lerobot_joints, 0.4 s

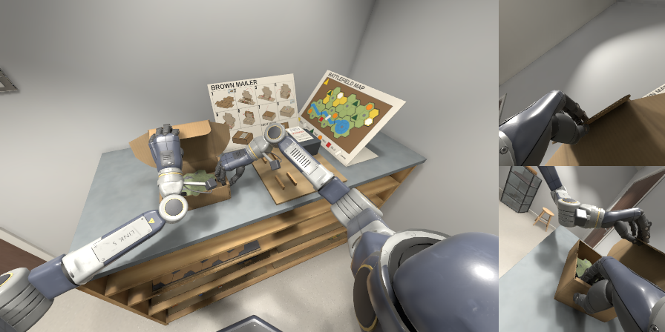R joints 38 59 -59 72 100 -79 -63, 536 -93 907, 3 34 -94, 9 94 34, 6, tips 15 33 124, 21 53 125, 3 55 125, -13 57 122, -27 64 109. L joints 27 62 -93 91 -61 -65 107, 637 29 1071, 98 -10 -15, -15 2 -99, 0, tips 15 -39 124, 21 -53 126, 4 -54 124, -13 -52 122, -27 -49 109. Torso joints 512. Base. Head -19 43. Camera 110 -28 1379, 69 -25 -68, -33 -94 0
{"right_j1.pos": 38.0, "right_j2.pos": 59.4, "right_j3.pos": -58.7, "right_j4.pos": 71.8, "right_j5.pos": 100.5, "right_j6.pos": -78.9, "right_j7.pos": -63.3, "right_grip.pos": 6, "right_thumb_x.pos": 14.7, "right_thumb_y.pos": 33.2, "right_thumb_z.pos": 124.4, "right_index_x.pos": 20.9, "right_index_y.pos": 52.6, "right_index_z.pos": 125.4, "right_middle_x.pos": 3.4, "right_middle_y.pos": 55.0, "right_middle_z.pos": 125.2, "right_ring_x.pos": -13.5, "right_ring_y.pos": 57.1, "right_ring_z.pos": 122.3, "right_little_x.pos": -27.3, "right_little_y.pos": 64.0, "right_little_z.pos": 109.2, "left_j1.pos": 26.6, "left_j2.pos": 61.7, "left_j3.pos": -92.6, "left_j4.pos": 90.8, "left_j5.pos": -61.4, "left_j6.pos": -64.5, "left_j7.pos": 107.0, "left_grip.pos": 0, "left_thumb_x.pos": 15.0, "left_thumb_y.pos": -39.0, "left_thumb_z.pos": 124.0, "left_index_x.pos": 21.2, "left_index_y.pos": -52.8, "left_index_z.pos": 125.8, "left_middle_x.pos": 4.3, "left_middle_y.pos": -53.5, "left_middle_z.pos": 124.4, "left_ring_x.pos": -13.0, "left_ring_y.pos": -52.2, "left_ring_z.pos": 121.9, "left_little_x.pos": -27.1, "left_little_y.pos": -49.3, "left_little_z.pos": 108.5, "t1.pos": 512.2, "forward.pos": 0.0, "left.pos": 0.0, "turn_left.pos": 0.0, "pan.pos": -19.5, "tilt.pos": 42.7}

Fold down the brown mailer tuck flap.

{"right_j1.pos": 38.6, "right_j2.pos": 60.4, "right_j3.pos": -57.8, "right_j4.pos": 74.3, "right_j5.pos": 100.7, "right_j6.pos": -79.6, "right_j7.pos": -60.1, "right_grip.pos": 11, "right_thumb_x.pos": 14.7, "right_thumb_y.pos": 31.0, "right_thumb_z.pos": 124.5, "right_index_x.pos": 21.3, "right_index_y.pos": 56.1, "right_index_z.pos": 125.6, "right_middle_x.pos": 2.8, "right_middle_y.pos": 58.4, "right_middle_z.pos": 125.6, "right_ring_x.pos": -13.3, "right_ring_y.pos": 60.7, "right_ring_z.pos": 122.4, "right_little_x.pos": -27.5, "right_little_y.pos": 67.2, "right_little_z.pos": 109.5, "left_j1.pos": 27.3, "left_j2.pos": 62.0, "left_j3.pos": -91.6, "left_j4.pos": 93.8, "left_j5.pos": -56.2, "left_j6.pos": -63.8, "left_j7.pos": 102.6, "left_grip.pos": 5, "left_thumb_x.pos": 15.0, "left_thumb_y.pos": -35.5, "left_thumb_z.pos": 124.3, "left_index_x.pos": 21.2, "left_index_y.pos": -58.3, "left_index_z.pos": 126.6, "left_middle_x.pos": 3.9, "left_middle_y.pos": -56.5, "left_middle_z.pos": 124.9, "left_ring_x.pos": -13.0, "left_ring_y.pos": -55.4, "left_ring_z.pos": 122.6, "left_little_x.pos": -27.1, "left_little_y.pos": -51.3, "left_little_z.pos": 108.5, "t1.pos": 511.9, "forward.pos": -0.1, "left.pos": 0.2, "turn_left.pos": 0.0, "pan.pos": -19.4, "tilt.pos": 42.7}
